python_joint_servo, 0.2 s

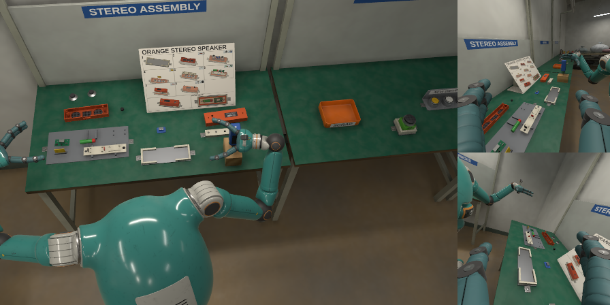R joints 14 41 75 122 137 -93 31, 290 -374 245, 48 87 -7, 80 -41 43, 126, tips 0 -75 146, 12 74 147, -12 74 147. L joints 56 57 27 101 -53 83 -133, 487 250 317, 18 -98 -7, -98 -17 -13, 126, tips 0 75 145, 12 -74 147, -12 -74 147. Torso joints 346. Base. Camera -492 -3 1591, 45 -25 -86, -41 -91 5
right.servo_j([0.251, 0.711, 1.316, 2.132, 2.394, -1.627, 0.540])
right.gripper.move(0.126)
right.move_thumb(0.000, -0.075, 0.146)
right.move_index(0.012, 0.074, 0.147)
right.move_middle(-0.012, 0.074, 0.147)
left.servo_j([0.981, 0.992, 0.474, 1.762, -0.932, 1.445, -2.318])
left.gripper.move(0.126)
left.move_thumb(0.000, 0.075, 0.145)
left.move_index(0.012, -0.074, 0.147)
left.move_middle(-0.012, -0.074, 0.147)
torso.move(0.346)
base.move(0.000, 0.000, 0.000)

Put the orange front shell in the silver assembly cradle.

right.servo_j([0.251, 0.711, 1.315, 2.134, 2.393, -1.625, 0.541])
left.servo_j([0.982, 0.992, 0.473, 1.759, -0.931, 1.446, -2.320])
base.move(0.008, 0.007, -0.058)
